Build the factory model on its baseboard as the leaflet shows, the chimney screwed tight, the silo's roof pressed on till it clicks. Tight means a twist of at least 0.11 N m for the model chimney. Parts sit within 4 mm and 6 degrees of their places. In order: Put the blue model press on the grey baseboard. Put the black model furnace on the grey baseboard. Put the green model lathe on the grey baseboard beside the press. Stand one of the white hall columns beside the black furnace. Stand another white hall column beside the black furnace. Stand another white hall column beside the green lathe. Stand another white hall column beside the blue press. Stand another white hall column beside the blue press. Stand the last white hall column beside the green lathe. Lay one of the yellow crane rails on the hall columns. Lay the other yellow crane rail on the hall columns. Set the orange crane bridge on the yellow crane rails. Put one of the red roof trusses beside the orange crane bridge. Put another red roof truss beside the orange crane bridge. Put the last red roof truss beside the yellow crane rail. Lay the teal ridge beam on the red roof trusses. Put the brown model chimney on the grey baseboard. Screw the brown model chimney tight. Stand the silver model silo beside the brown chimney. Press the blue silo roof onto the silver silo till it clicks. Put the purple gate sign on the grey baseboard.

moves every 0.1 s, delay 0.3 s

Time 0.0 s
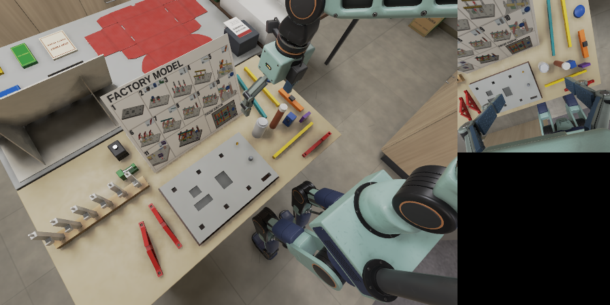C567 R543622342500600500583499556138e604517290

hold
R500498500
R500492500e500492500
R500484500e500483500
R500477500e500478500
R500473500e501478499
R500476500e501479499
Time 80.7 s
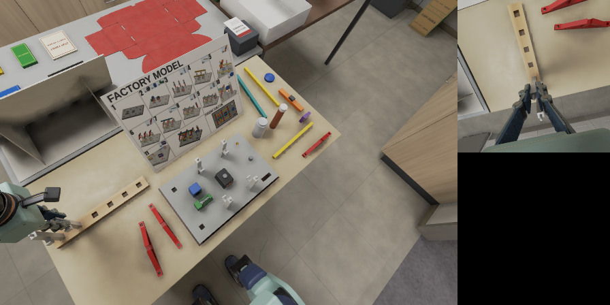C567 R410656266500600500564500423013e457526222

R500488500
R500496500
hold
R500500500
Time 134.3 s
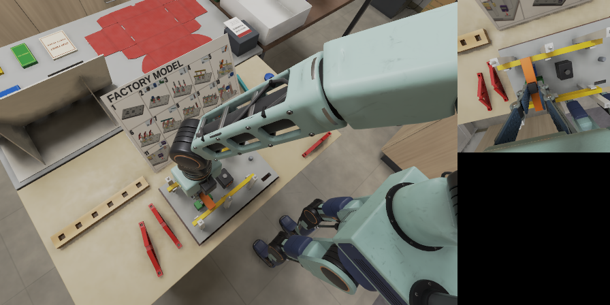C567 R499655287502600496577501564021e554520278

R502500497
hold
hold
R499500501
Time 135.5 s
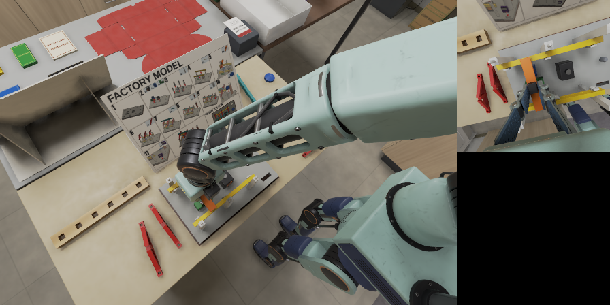C567 R500657286499600500577501564021e554519275

R500502500499500499515
R500502500499500499511
hold
hold
R500496500
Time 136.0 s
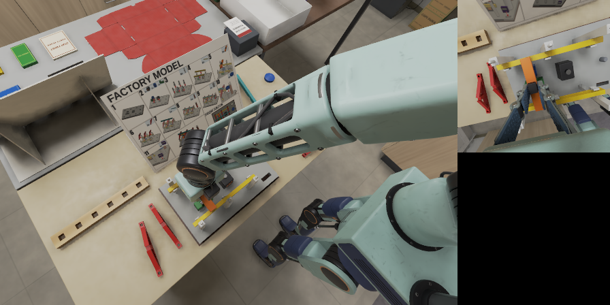C567 R499657286500600500577501564023e554519275

R500485500
R496472496500501500504
R490461490500502500500
R479464478500503500500
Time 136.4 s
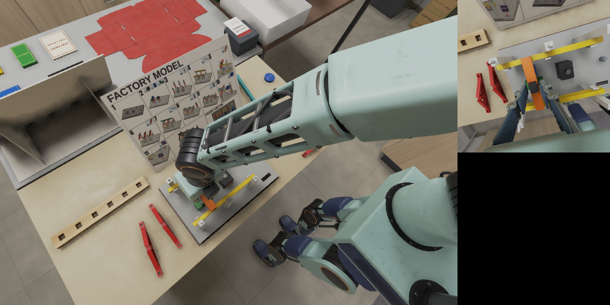C567 R500656285500600499577501564032e554519276

R468481466500505500500
R460496458500506499500
R458501456500507499500
R459504457500507500500
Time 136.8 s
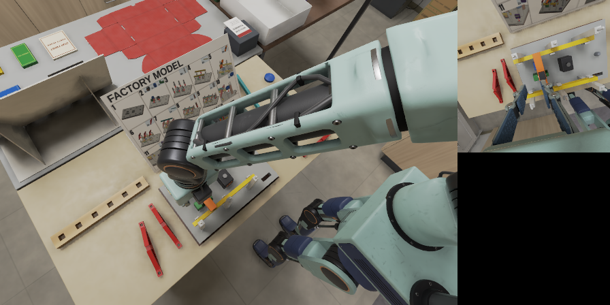C567 R493641279499600499580501561036e559514272

R461511457500506501500
R465522463500505500500
R471532470500505500500
R479541478500504501500
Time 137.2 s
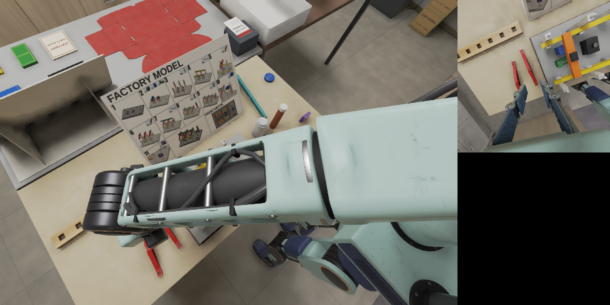C567 R475642260501600500585500552036e550524262

R487547486
R493543493
R497532499
R499520501
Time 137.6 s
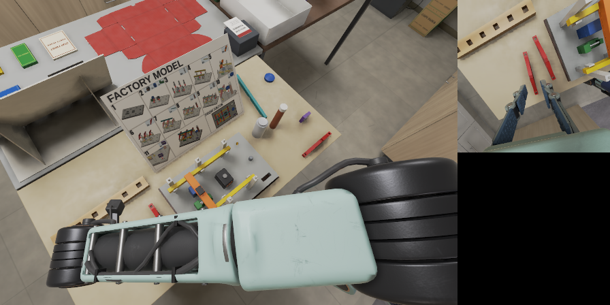C567 R464657248502600500589499546036e540542254

R500508501
hold
hold
hold
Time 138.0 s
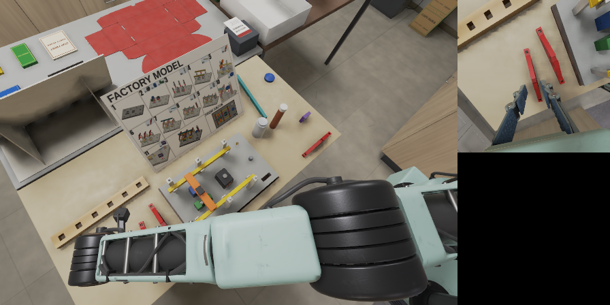C567 R463669246501600500589499547036e536552253

hold
R501510501500501500500
R502519502
R502524502
R500521501
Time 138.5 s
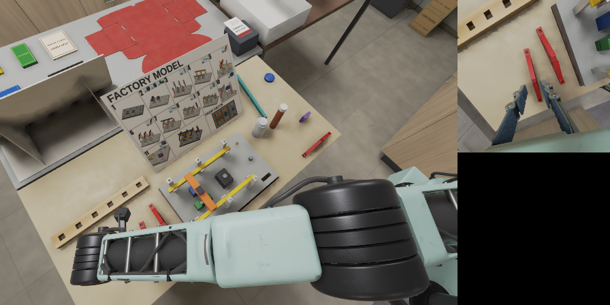C567 R463669247500600500589500547036e536552253

R501513500
hold
R500500500
R500500500500500501464
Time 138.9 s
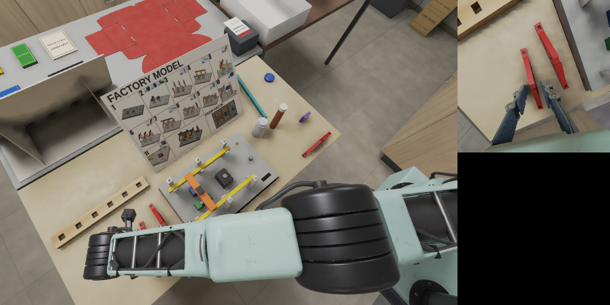C567 R463678247501600500589500546036e534558253

hold
hold
hold
hold
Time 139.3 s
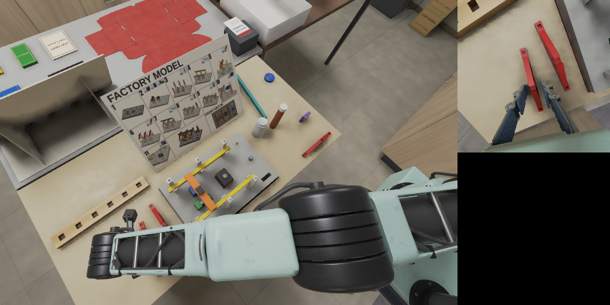C567 R463679247500600500589500546036e534558253

hold
R500499500
R500492500
R500485500
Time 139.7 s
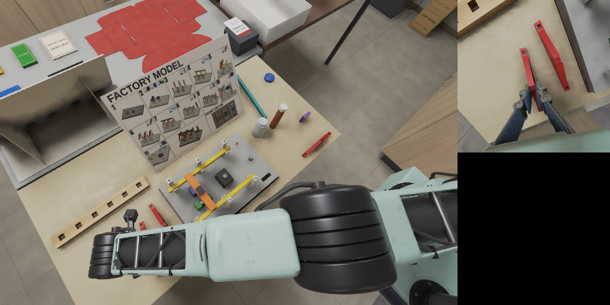C567 R463679247500600500589500546011e535557253

R499481500
R500483500
R500489500500500499500
hold
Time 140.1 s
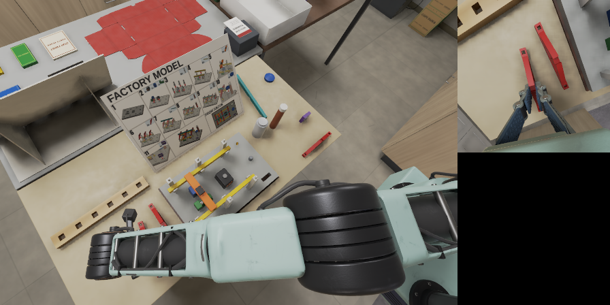C567 R463675247499600500589501546011e535555253

hold
hold
R500491500
R500479500
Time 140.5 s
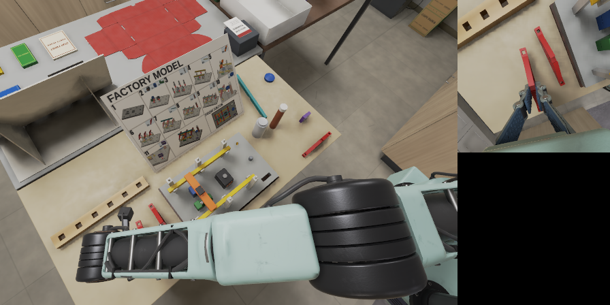C567 R463671247500600500589500546011e536552253

R502463502
R506450506
R514446514500498500500
R522452521500497499500
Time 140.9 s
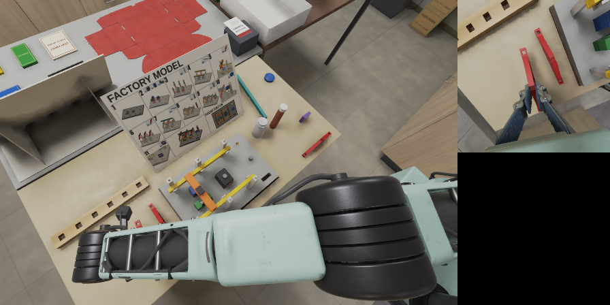C567 R463667247500600500589500546011e537549253

R529461529500496499500
R535472535500495499500
R540483539500494499500e526466516
R542491541500494499500
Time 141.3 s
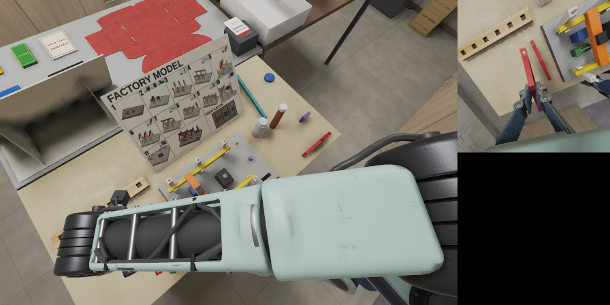C567 R469645253499600499588501548011e545531257

R542494542501494499500
R542495542501494499500
R542496542500495499500
R539498539500495499500
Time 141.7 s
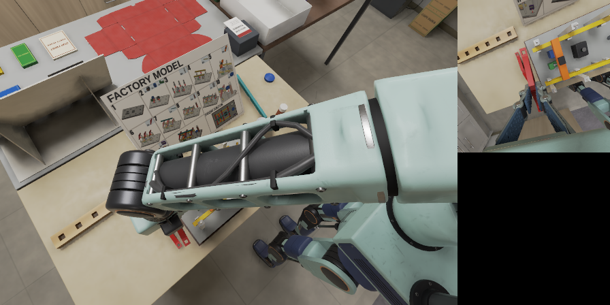C567 R486637269499600499584501555011e557515264

R526505526
R512512511500498499500
R502510503
R500504501
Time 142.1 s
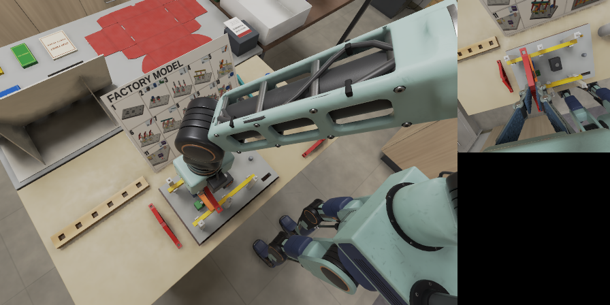C567 R503635287499600499579501562011e568507273

hold
hold
hold
R503501503
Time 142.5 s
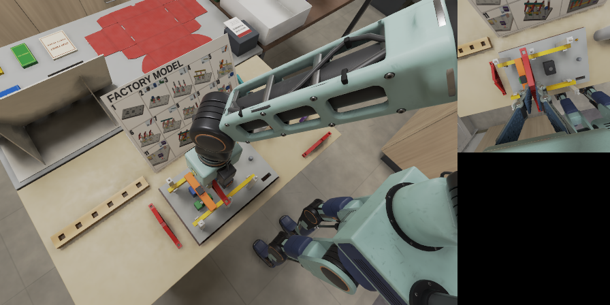C567 R506638290500600499578500563011e567507275

R507502506
R508503507500500501500
R506504505
R503504503
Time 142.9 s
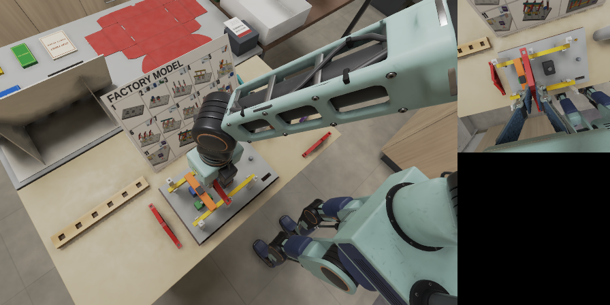C567 R507639291500600499578500563011e567507275

R501504501
R500505500
R500506500
R500508500
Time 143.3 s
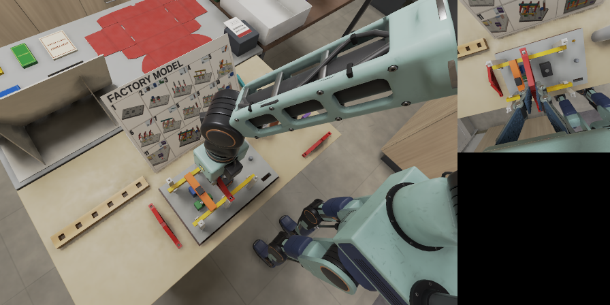C567 R510640293499600499578501563011e568507276

R501509500
R500508500
R500506500
hold
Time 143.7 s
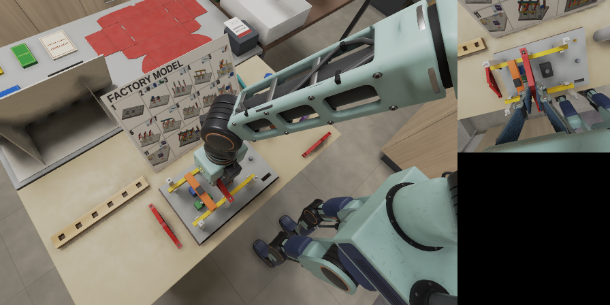C567 R510643293500600499578501563011e566508277

hold
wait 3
R500503500500500500514
R500503500500500500511
hold
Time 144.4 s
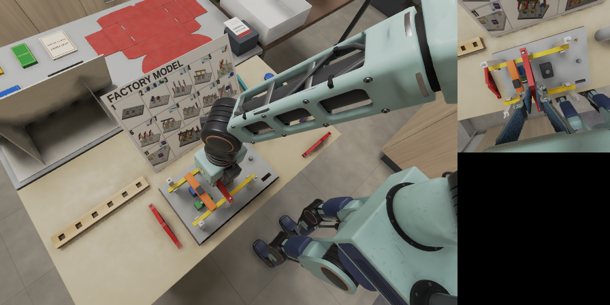C567 R510645293499600499578501563011e565509277

hold
R500494500
R500486500
R497474497501500500514
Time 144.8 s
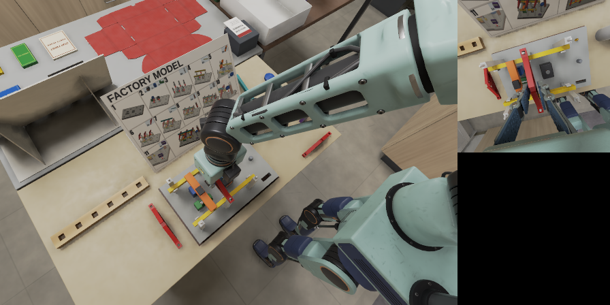C567 R510646293500600499578501563022e565509277

R492461493
R481462485
R467477474
R457494466500499499500
